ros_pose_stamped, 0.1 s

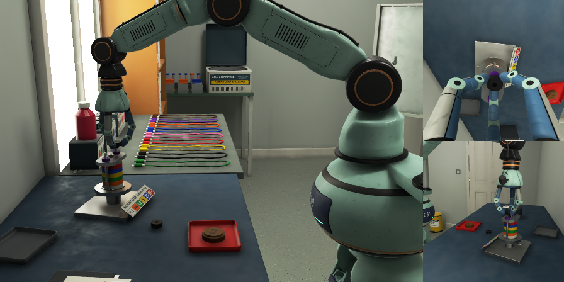R 620 -208 179, 0 -1 -100, -77 64 0, 23, tips 0 -17 146, 18 10 146, -17 10 146. Base. Camera 416 1029 516, -5 -96 -26, -100 5 0
pose: {position: {x: 0.6202, y: -0.2083, z: 0.1787}, orientation: {x: 0.424, y: -0.906, z: 0.002, w: 0.003}}
gripper: {position: 0.0226}
thumb: {thumb_x: 0.0000, thumb_y: -0.0174, thumb_z: 0.1461}
index: {index_x: 0.0181, index_y: 0.0104, index_z: 0.1463}
middle: {middle_x: -0.0167, middle_y: 0.0103, middle_z: 0.1456}
base: {forward: 0.0000, left: 0.0000, turn_left: 0.000}

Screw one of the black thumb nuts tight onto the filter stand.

pose: {position: {x: 0.6203, y: -0.2084, z: 0.1777}, orientation: {x: 0.424, y: -0.906, z: 0.002, w: 0.003}}
gripper: {position: 0.0077}
thumb: {thumb_x: 0.0000, thumb_y: -0.0050, thumb_z: 0.1403}
index: {index_x: 0.0017, index_y: 0.0012, index_z: 0.1381}
middle: {middle_x: -0.0021, middle_y: 0.0031, middle_z: 0.1382}
base: {forward: -0.0001, left: 0.0000, turn_left: 0.000}
